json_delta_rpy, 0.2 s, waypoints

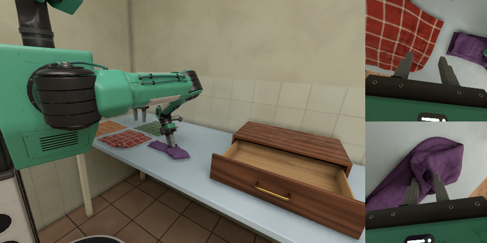R 563 22 33, -7 -50 -86, -12 -86 50, 28. L 487 243 146, 1 0 -100, 37 -93 1, 51. Base. Camera 9 -666 462, 64 70 -31, 75 -66 4

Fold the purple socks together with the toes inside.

{"right": {"position": {"x": 1.8, "y": 14.4, "z": 11.0}, "rotation": {"roll": 0.3, "pitch": -0.3, "yaw": 0.0}, "grip": 0.30}, "left": {"position": {"x": 0.2, "y": 0.3, "z": -0.2}}}
